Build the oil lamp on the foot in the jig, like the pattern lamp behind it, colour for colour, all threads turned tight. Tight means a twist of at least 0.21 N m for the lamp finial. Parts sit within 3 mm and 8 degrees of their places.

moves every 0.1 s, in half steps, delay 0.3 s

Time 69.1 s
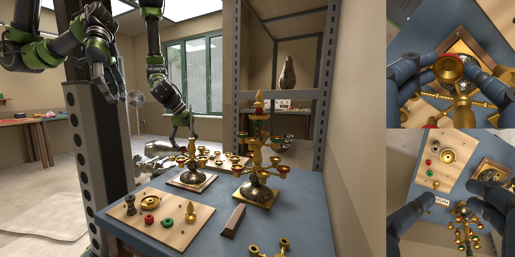C511 R449501378521598499502500600035t500474645i512525646m488525646e360464419 L491553432499600502599501515028t500522645i512478646m488477646e457475509

L504500500t500503500i500496500m500496500
L503496501t500505500i500496500m500495500
L503474501m500498500
L507454506t500503500
L530462526500494500500
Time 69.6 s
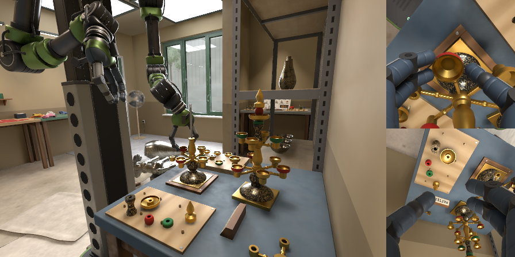C511 R449501378521598499502500600035t500474645i512525646m488525646e360464419 L491553432499600502599501515035t500526645i512474647m488473646e457475510

L561486553500486500500
L583516574500478500500
L592536581500472500500
L591552583499470498500
L590560581499472498500
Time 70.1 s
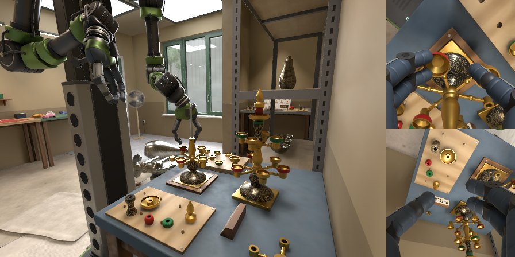C511 R449501378521598499502500600035t500474645i512525646m488525646e360464419 L496547437499600502598501519041t500529645i512472647m488472646e456474512

L588566580499472498500
L587568579499474498500
L577562570499476498500
L563552558499480498500
L542536539
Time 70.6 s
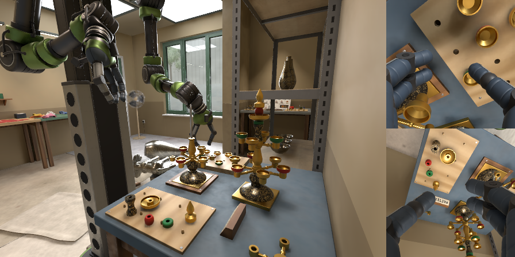C511 R449501378521598499502500600035t500474645i512525646m488525646e360464419 L514557453499600501593501538041t500529645i512472647m488472646e452474512

hold
hold
L505506502
hold
hold
